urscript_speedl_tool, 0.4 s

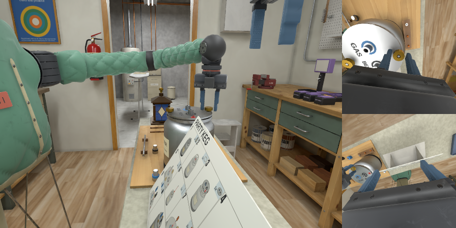R 177 -34 373, 0 100 0, -2 0 -100, 110. L 143 172 700, 0 100 0, 95 0 -31, 37. Base. Camera 1189, 0 27 96, 100 -1 0

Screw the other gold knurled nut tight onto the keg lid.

speedl(in_tool([-0.001, 0.000, -0.001, 0.00, 0.00, 0.00]), a=5) # right
rq_move(0) # right
speedl(in_tool([0.000, -0.001, 0.000, 0.00, 0.02, -2.02]), a=5) # left
rq_move(169) # left
set_base([0.000, 0.000, 0.000])
